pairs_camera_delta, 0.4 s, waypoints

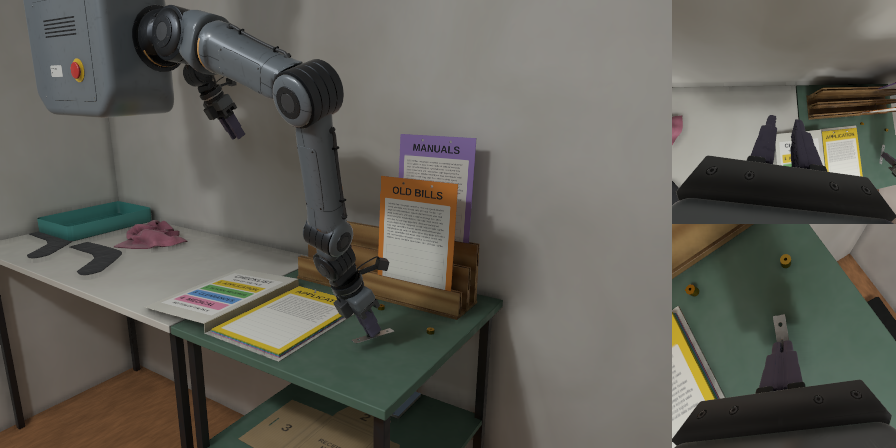R 81 235 1228, 41 78 48, 53 22 -82, 3. L -302 -275 1664, 44 76 47, 64 10 -76, 24. Base. Camera 595, -1 -96 -26

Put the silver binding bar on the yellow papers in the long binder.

R: position x=-27 y=-40 z=+59 rotation rx=-0.7 ry=+15.6 rz=+7.6 grip=-3 | L: position x=+0 y=+0 z=+0 | base forward=+0 left=+0 turn_left=+0.0
